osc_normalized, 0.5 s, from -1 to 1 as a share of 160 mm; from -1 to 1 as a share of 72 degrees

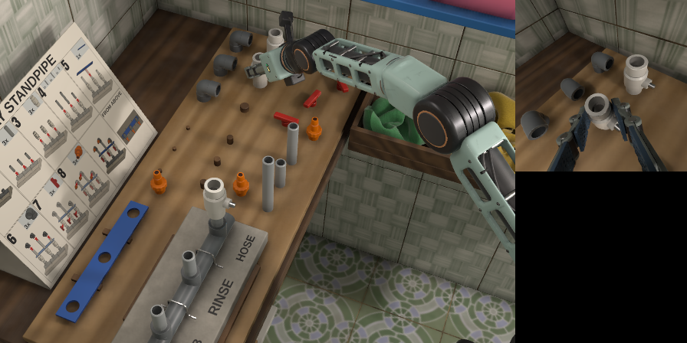R 839 -233 71, 67 -24 -71, -33 -94 0, 38. Base. Camera 95 672 1156, 40 -48 -78, -77 -64 0

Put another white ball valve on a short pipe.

[-0.027, 0.093, 0.267, 0.000, 0.000, 0.000, 0.58, 0.000, 0.000, 0.000]
